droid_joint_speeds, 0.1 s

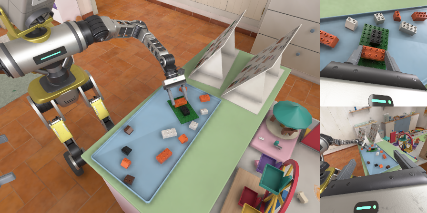R joints 44 48 -5 89 -53 89 -51, 456 -239 343, 10 98 -17, 99 -10 3, 110. L joints -36 61 23 113 -110 37 -12, 416 410 37, 71 -21 -67, -29 -96 0, 62. Torso joints 322. Base. Camera 856 -93 774, -49 42 -76, 65 76 0

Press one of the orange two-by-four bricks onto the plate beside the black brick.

[0.01, -0.01, -0.01, -0.01, -0.01, 0.00, 0.00, 0.00, 0.05, 0.03, -0.12, -0.06, -0.04, 0.02, 0.03, 0.52, -0.001, 0.000, 0.000, 0.00]
